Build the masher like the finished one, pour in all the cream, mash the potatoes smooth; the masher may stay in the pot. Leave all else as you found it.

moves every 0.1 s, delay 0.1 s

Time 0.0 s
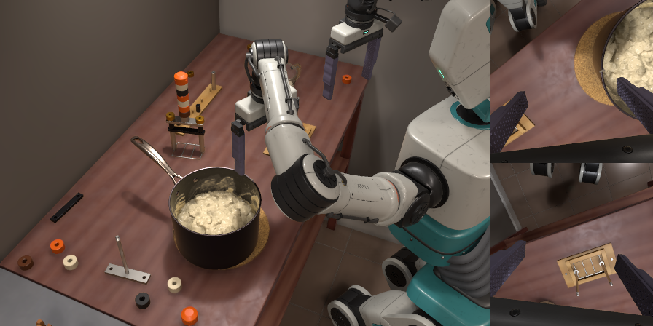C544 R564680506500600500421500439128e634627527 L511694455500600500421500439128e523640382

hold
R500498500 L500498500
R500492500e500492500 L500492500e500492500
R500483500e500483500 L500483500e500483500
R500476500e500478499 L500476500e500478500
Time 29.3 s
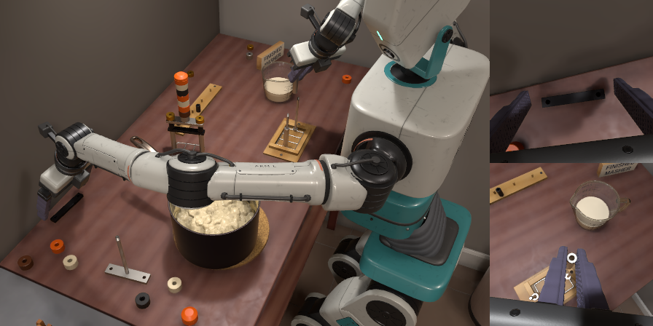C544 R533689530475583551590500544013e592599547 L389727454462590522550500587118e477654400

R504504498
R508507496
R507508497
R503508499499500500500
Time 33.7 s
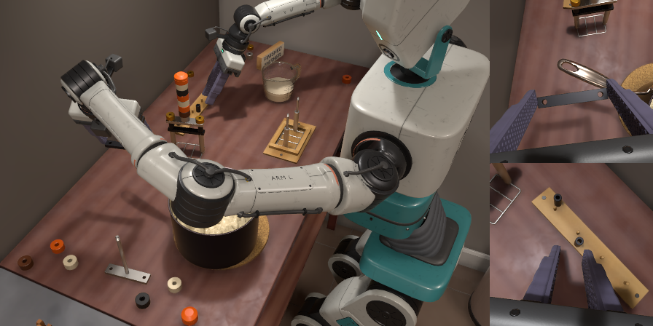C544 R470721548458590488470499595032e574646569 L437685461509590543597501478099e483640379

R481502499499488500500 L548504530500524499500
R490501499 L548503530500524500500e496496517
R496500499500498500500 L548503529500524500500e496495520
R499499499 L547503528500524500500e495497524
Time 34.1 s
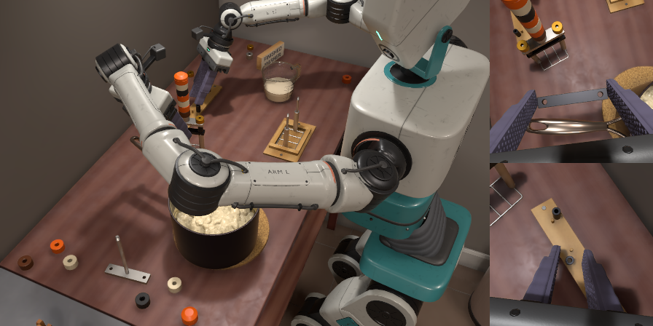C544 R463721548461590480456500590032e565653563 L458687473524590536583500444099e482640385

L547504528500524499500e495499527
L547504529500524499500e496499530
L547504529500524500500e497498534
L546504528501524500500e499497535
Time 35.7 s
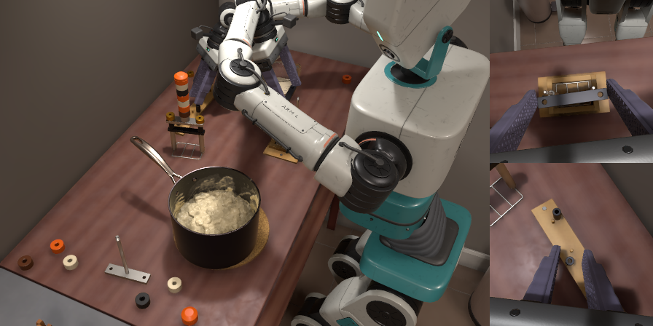C544 R463721548461590480456500590032e564653563 L531696517541590484464500407099e496641453

hold
hold
hold
L506502499
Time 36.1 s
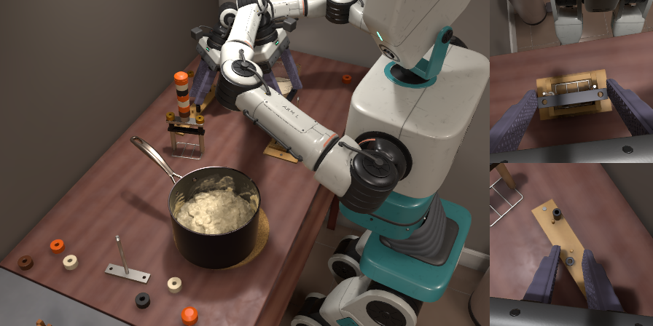C544 R463721548461590480456500590032e564653563 L531698517540590482459500409099e497642454

L511504498
L510505498
L505507499
L502509499
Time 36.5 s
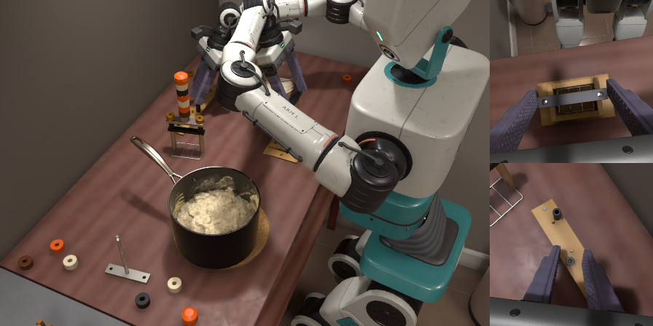C544 R463721548461590480456500590032e564653563 L535700516540590482459500409099e496643454

R500502500 L500511500
R500508500 L500519500
R500516500 L500525500
R500520500 L500524500
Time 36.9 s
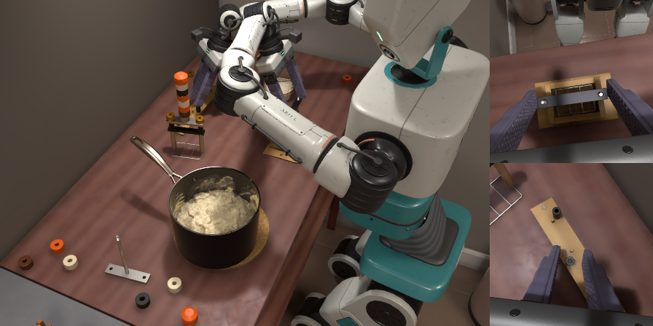C544 R463724548461590480456500590032e564654563 L535707516540590482459500409099e496646454

R500517500 L500518500
R500510500 L500509500
hold
hold
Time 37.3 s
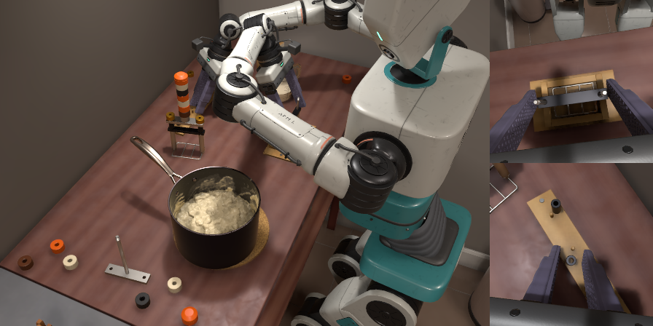C544 R463730548461590480456501590032e564658563 L535713516540590482459500409099e495650454

R500500500500500501468 L500500500500500500511
hold
hold
hold
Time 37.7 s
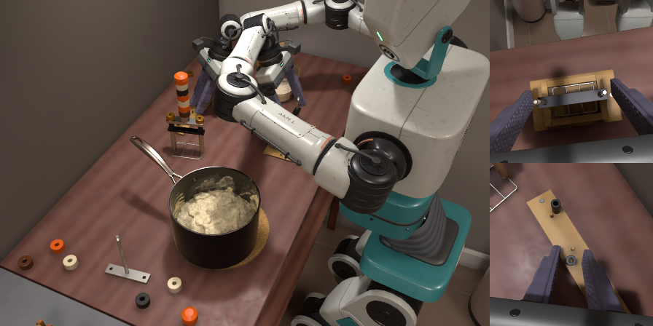C544 R463730548460590480456500590032e564658563 L535713516540590482459500409110e495650454

hold
hold
hold
hold
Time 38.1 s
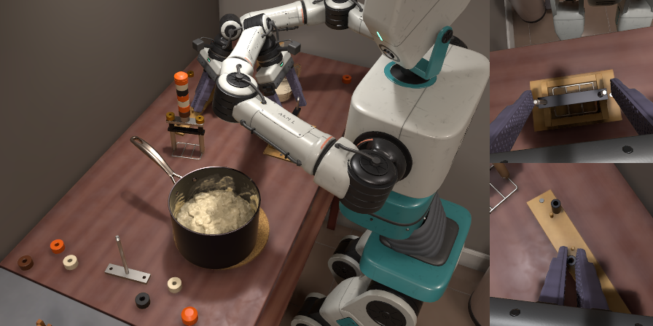C544 R463730548460590480456500590012e564658563 L535713516540590482459500409110e495650454

L500495501500495500500
L500490500501489500500
L496486497501481499500e485488477
R500498500 L490484493502474498500
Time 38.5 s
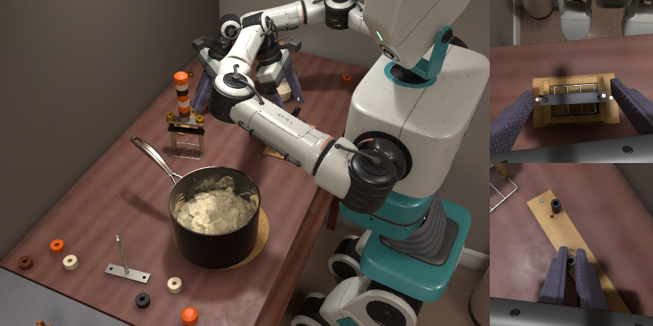C544 R463730548460590480456500590012e564658563 L535710516542590487469501405110e493649452

R501492499 L483485486502469498500
R504484497 L478487481502465498500
R515480489 L476488479502463498500
R527480481 L475488478502463499500e488485437
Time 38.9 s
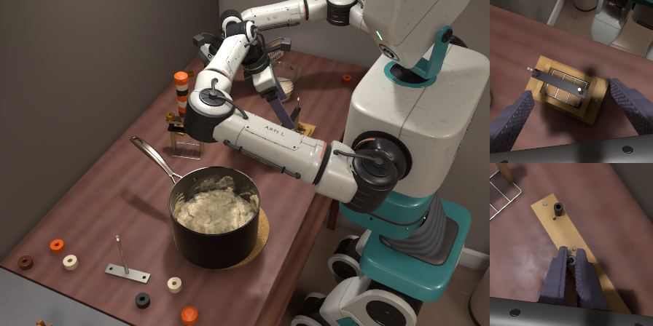C544 R465725547460590481456500590012e565655564 L527704510544589512518504402110e483643432

R536481476 L474488478502464498500e495483439
R539482473 L473488478502464498500
R540482472 L472489477501463498500
R540482472e523477508 L472489477501463498500
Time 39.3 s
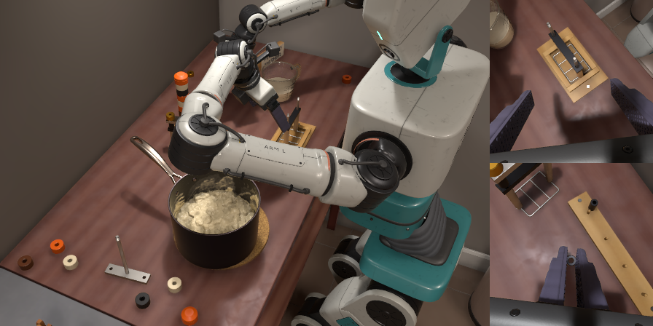C544 R480717536459589481456499590012e576646571 L515699500532587537567507426110e480637404

R540482472 L472488477502463498500
R540483472 L472488476502463498500
R540483473 L471488475502463498500
R539482473 L470489475501463499500
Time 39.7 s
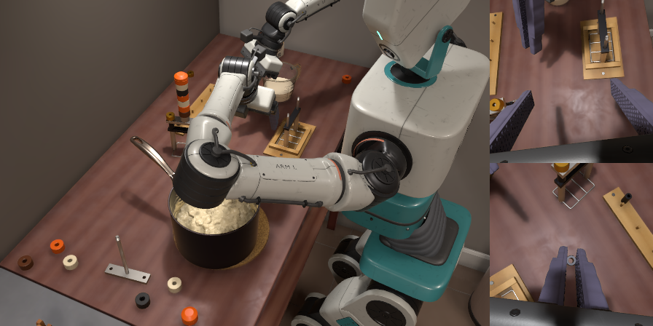C544 R497709524460589481456499590012e587637575 L503694490509585552596506474110e485633382

R539482472 L470489474501463498500e516491474
R539482472 L470489473502463498500
R537483474e515483497 L471488472502463498500
R533485477e512483495 L472489472501464498500
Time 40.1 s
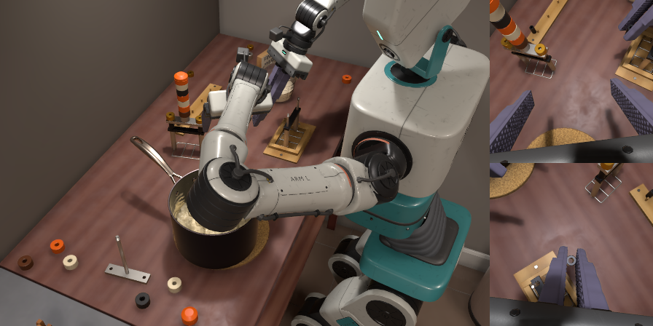C544 R514701512459589481456499590012e595631575 L490689478481583552596503529110e492630370

R525489482 L474490475501467499500
R516493488 L478492479501472499500
R508497495500500499500 L485495484501480499500
L490496489500487500500
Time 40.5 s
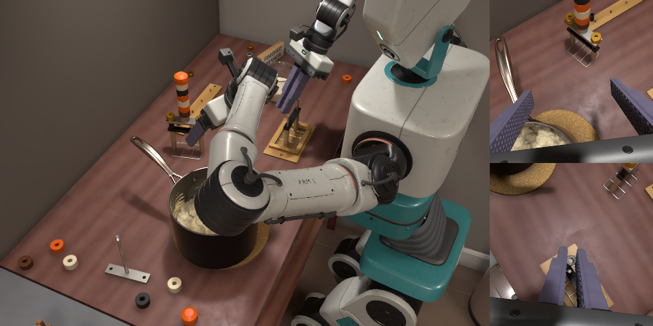C544 R524697505460590481456500590012e599625574 L479685468462583541573500568110e495628366

R500500499 L495498495500494500500
L499500499500498500500
hold
hold
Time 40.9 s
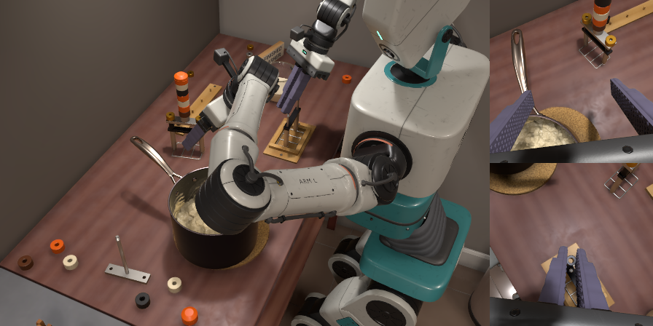C544 R524697505460590481456500590012e599625574 L478684466458583538567500574110e495627366

hold
hold
R504502504
R508504508
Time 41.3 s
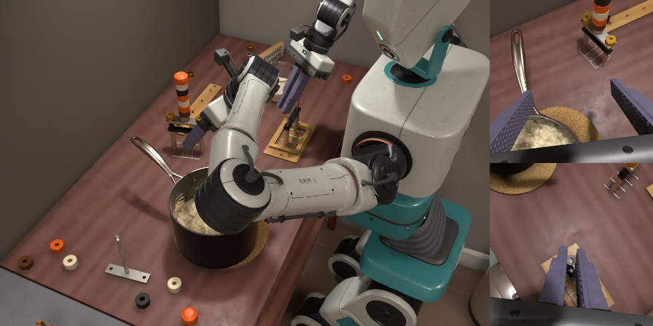C544 R524697505460590481456500590012e599625574 L478684466458583538567500574110e495627366

R507506507
R504507504
R501508501
R500510500
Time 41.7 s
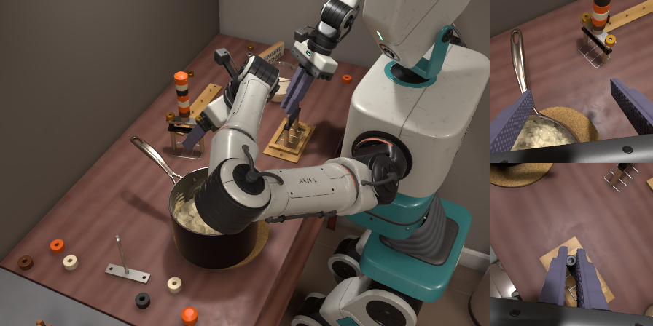C544 R527699507460590481456500590012e603627576 L478684466458583538567500574110e495627366

R500516500
R501521500
R500520500
R500515500500500500512
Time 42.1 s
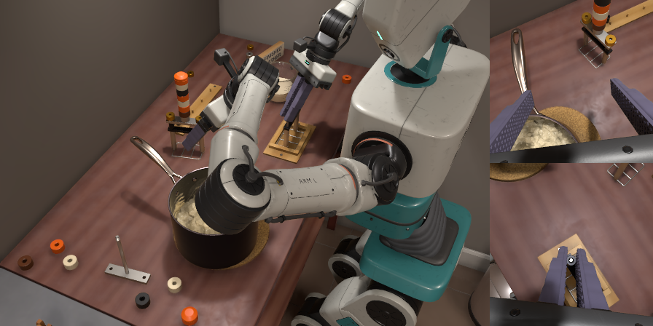C544 R527707507460590481456500590012e601630577 L478684466458583538567500574110e495627366

R500509500
hold
hold
hold
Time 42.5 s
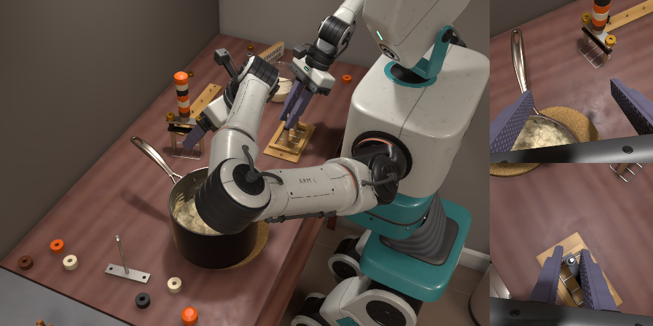C544 R527710507461590481456500590024e599632577 L478684466458583538567500574110e495627366

hold
R493496496 L495500493499502500500
R484492493e486491492 L488501484499504499500e506515480
R471489492e478490488 L480503473499507499500e511527469
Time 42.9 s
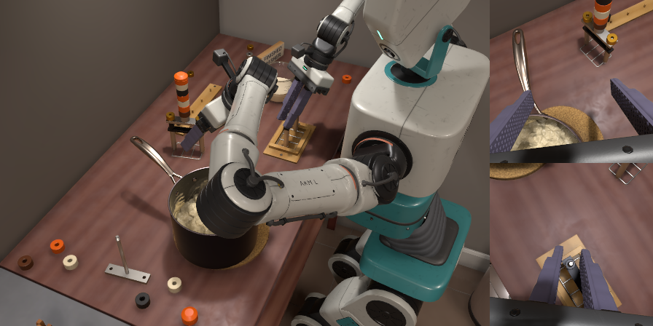C544 R526710507460590481456500590024e598631577 L477684465459583538568501573110e496628365

R461490494500500500508e472494486 L474503465498510499460
R455497503 L471504460498511499460
R452504512 L469505457497511499460
R452509518 L469505456497512499500
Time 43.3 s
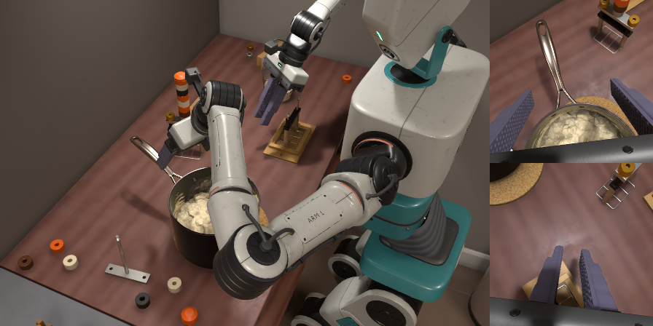C544 R508707506461590481456500590027e587629571 L465686449467585542578500562110e501643350

R453512521 L469504456497512499460
R453513522 L469505456496512499460
R453512522e477516490 L469505457496512499460
R453512522e476516488 L469504457497512499464
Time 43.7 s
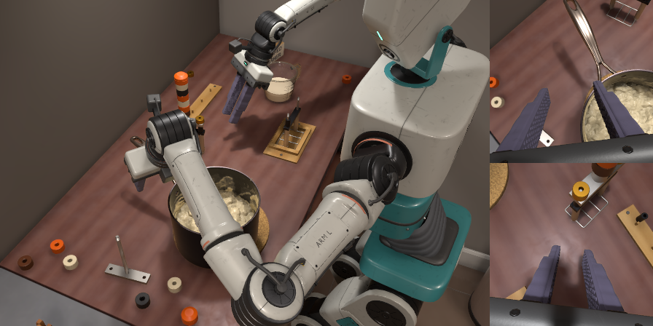C544 R489711514461590480456501590032e577637569 L453687432475587543587500549062e507655343

R453512522e475519486 L469504456497511499500
R453513522e474522483 L471506459497511499500
R454513522e473523479 L475509465497511500500
R456512521e471522474 L484513478497508500500
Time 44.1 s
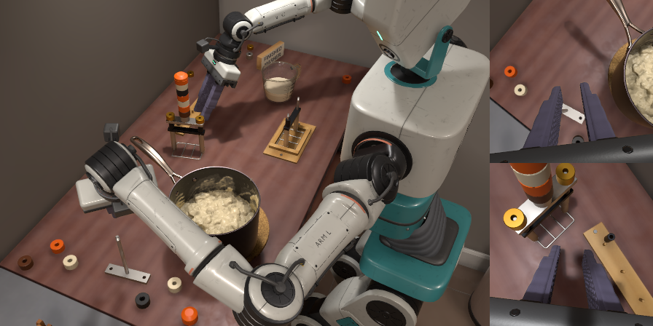C544 R469716523461590480456501590032e565645562 L440689413485589544594499533026e508656343

R459510519 L493515490498505500500
R469508515 L498510497
R480506510 L499504499499501500500
R490502506
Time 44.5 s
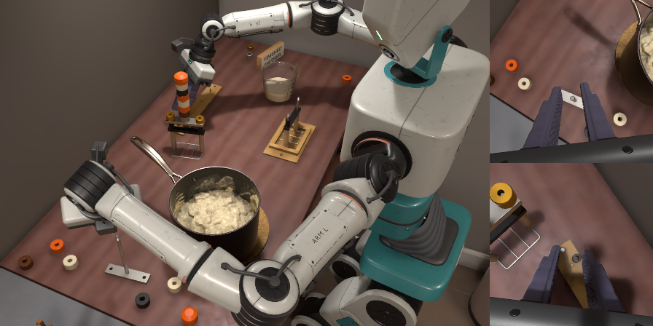C544 R451721531461590480456501590032e553654550 L435695407490590543597500524026e506655344

hold
hold
R500500500
R500502500
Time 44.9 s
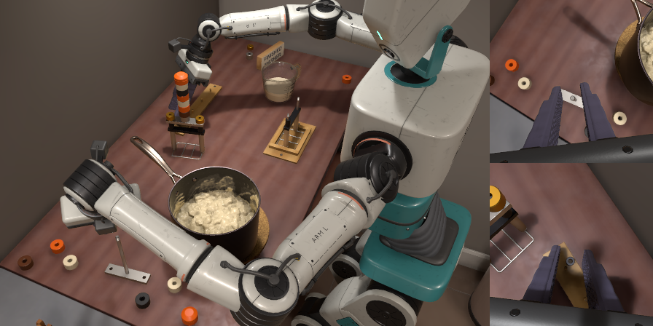C544 R450721532461590481456500590032e551656547 L435695407490590542597500524026e506655344

R500509501
R500516501
R499519500
R499517500
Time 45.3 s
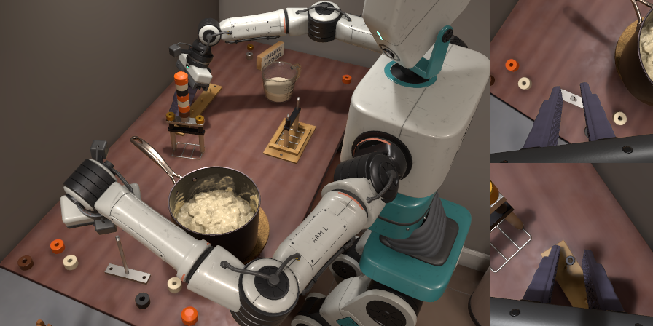C544 R450726532461590481456500590032e551658547 L435695407490590542597500524026e506655344

R500510500
R500503500
hold
R500500500500500500468
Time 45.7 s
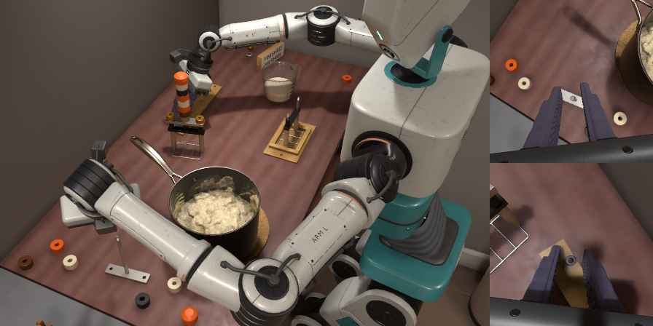C544 R450729532460590481456500590032e551660546 L435695407490590542597500524026e506655344

hold
hold
hold
hold
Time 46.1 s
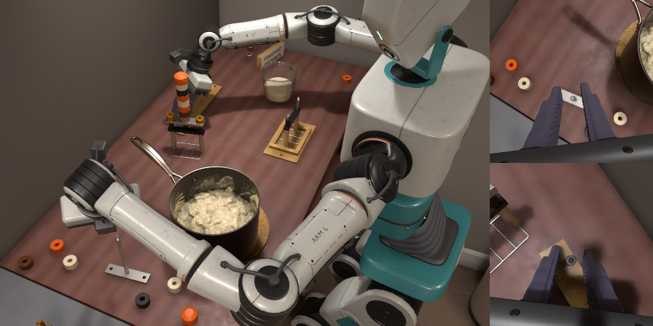C544 R450729532461590481456500590032e551660546 L435695407490590542597500524026e506655344

hold
hold
hold
R502491500
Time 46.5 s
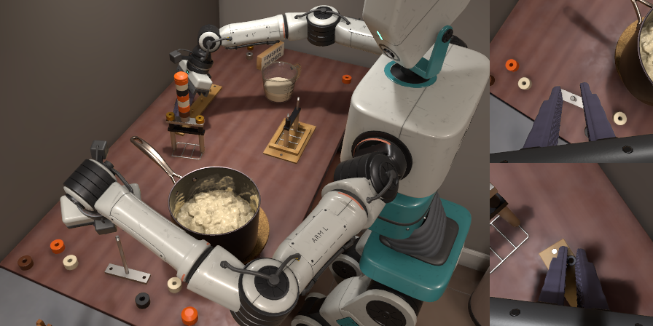C544 R450729532460590481456500590013e551660546 L435695407490590542597500524026e506655344

R507483499
R520480498
R534482497
R544483496
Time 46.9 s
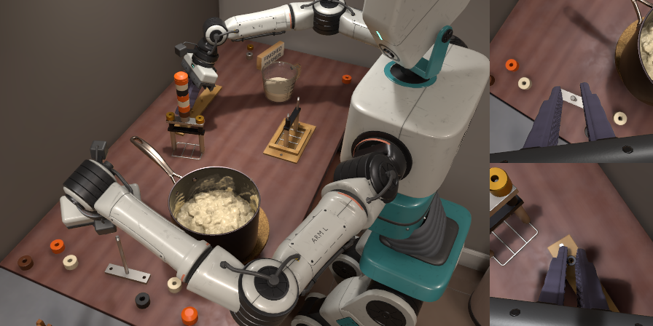C544 R455723532460590481456499590013e555655552 L435695407490590543597500524026e506655344

R550483494
R553483494
R553482494e539476524
R553483494
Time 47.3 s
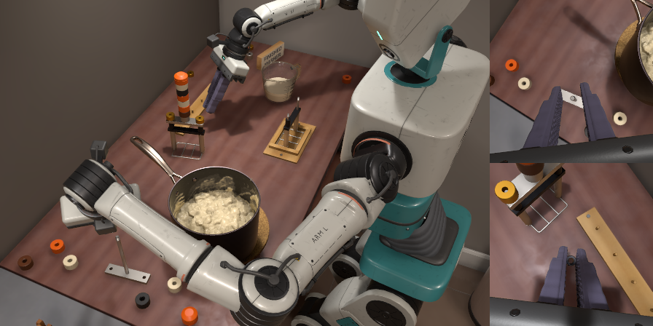C544 R477715529459589481456499590013e571645568 L435695407490590543597500524026e506655344

R553483494
R553483494
R553483494
R553483494
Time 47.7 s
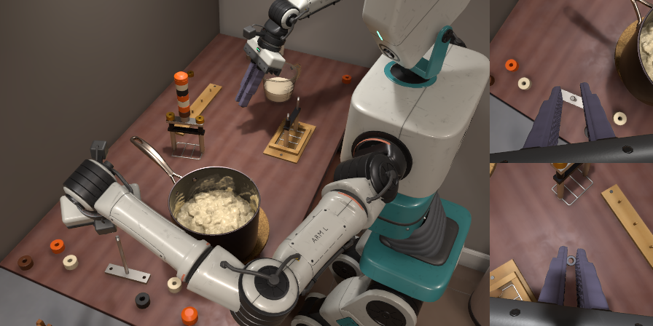C544 R500708527460589481456499590013e589637576 L435695407490590543597500524026e506655344

R553482495e544492509
R551483495
R548484495
R539488496
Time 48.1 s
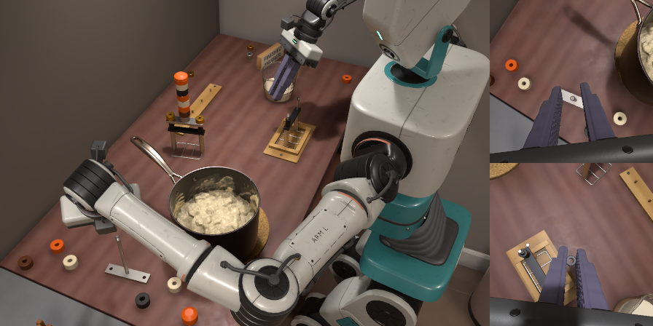C544 R520701524459589481456500590013e609635580 L435695407490590543597500524026e506655344

R527491497
R514495499
R505498500 L500500500
hold
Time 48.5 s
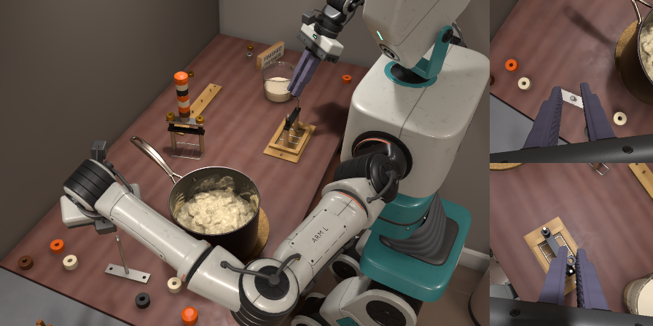C544 R532697523460590481456500590013e619636581 L435695407490590543597500524026e506655344

hold
R504502504
R507505507 L500502500
R507506506 L500509500
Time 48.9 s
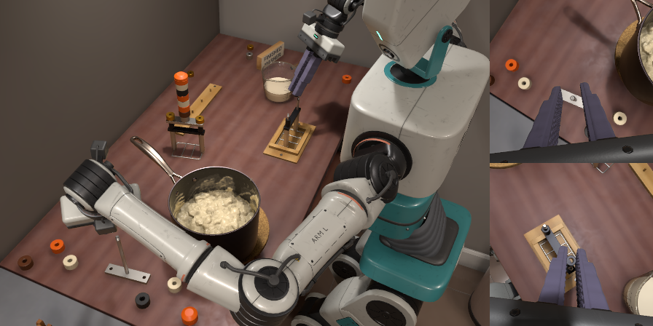C544 R534698524460590481456500590013e620636581 L435695407490590543597500524026e506655344

R504507504 L499520500
R501508502 L499531500500499500500
R500510500 L500538500
R500516500 L500540499
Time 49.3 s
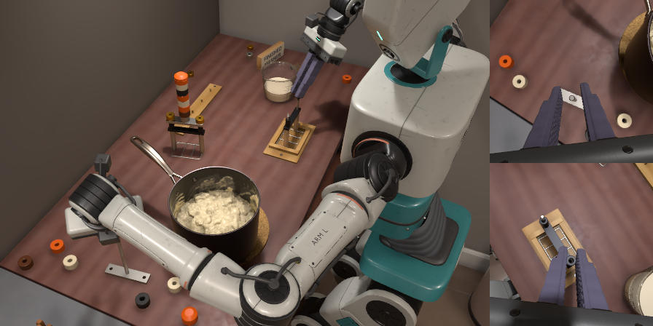C544 R535701526460590481456500590013e623639582 L435705407490590542597500525026e507657343

R500521500e498503501 L500539499
R500520500 L500532500
R500515500 L500523500
R500508500 L500512500
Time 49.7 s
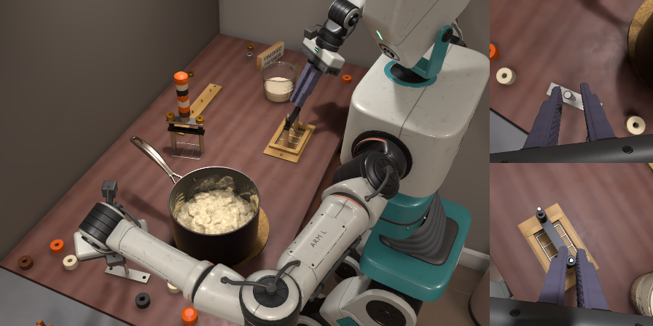C544 R535709526461590481456500590013e622641582 L435720407490590542597500525026e508659342

R500502500
hold
R500500500500500500511 L500500500500500500474
R500500500
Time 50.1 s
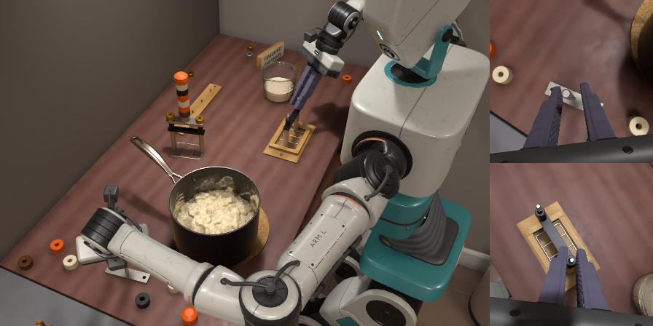C544 R535710526460590481456500590013e622641583 L435722407489590543597500525026e508660342

hold
hold
hold
hold
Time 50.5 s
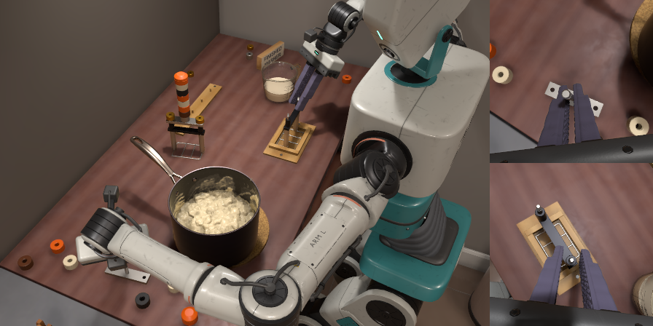C544 R535710526460590481456500590024e622641583 L435722407489590543597500525007e508660342

hold
hold
R507496504500502500500 L500491500500502500500
R514492509500505500500 L501481500500505500500
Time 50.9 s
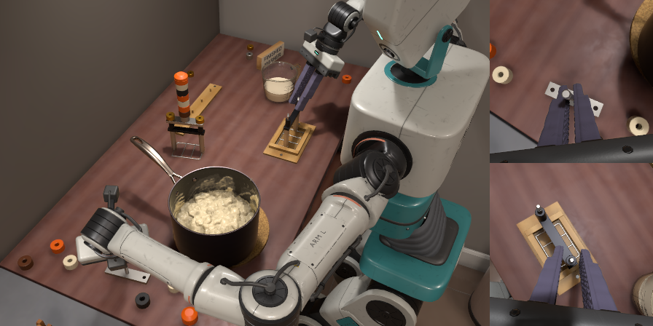C544 R535710526460590481456500590024e622641583 L435722407490590542597500524007e508660342

R519487520500509500500 L501467500500508501500
R519486532500512500517 L501457500500510500500
R507490544500514500500 L502449501500512500500
R493496551500515499500 L502447501500513500500
